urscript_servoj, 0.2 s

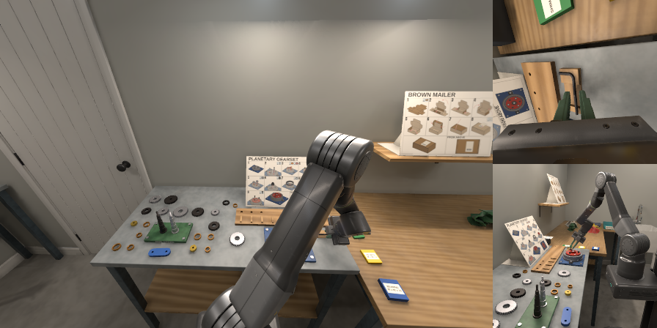R joints 56 47 85 42 35 8, 403 -442 888, 50 -5 -86, -86 10 -50, 16. Torso joints 484. Base. Camera -79 -11 1552, 87 -8 -48, -9 -100 0
servoj([0.9778, 0.8219, 1.4866, 0.7395, 0.6054, 0.1403])
rq_move(219)
set_torso([0.484])
set_base([0.000, 0.000, 0.0000])

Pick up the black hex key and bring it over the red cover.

servoj([0.9646, 0.8514, 1.4766, 0.7549, 0.5781, 0.1277])
set_base([0.000, 0.000, -0.0001])
